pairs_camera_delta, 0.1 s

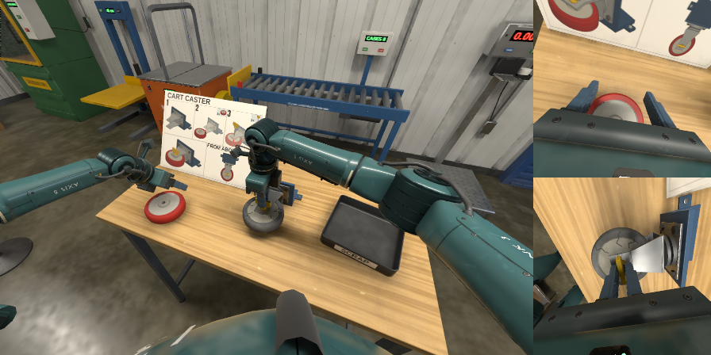R -9 66 589, 0 75 66, 35 -62 70, 13. L -312 20 691, 21 26 94, 93 24 -28, 80. Base. Head 6 42. Camera 551, 0 -74 -67

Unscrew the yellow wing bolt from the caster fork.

R: position x=+0 y=+0 z=+0 rotation rx=+0.1 ry=+0.0 rz=+0.0 grip=-13 | L: position x=+5 y=+11 z=+27 rotation rx=+0.3 ry=-0.2 rz=+0.0 | base forward=+0 left=+0 turn_left=+0.0 | head pan=-0.1 tilt=+0.0
